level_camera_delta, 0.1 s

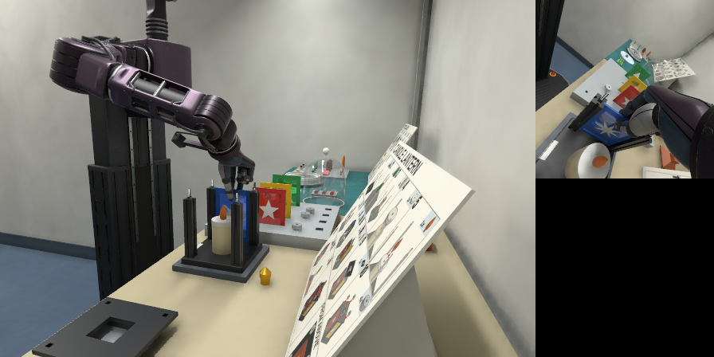R -73 184 721, 2 100 8, 36 -8 93, 0, tips 13 33 105, 20 43 106, 6 45 105, -9 36 47, -18 35 43. Base. Camera 287, 0 20 98, 100 -2 0

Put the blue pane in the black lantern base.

R500502499500500500500t503511496i499494498m500496498r500500500l500500500 B500500500
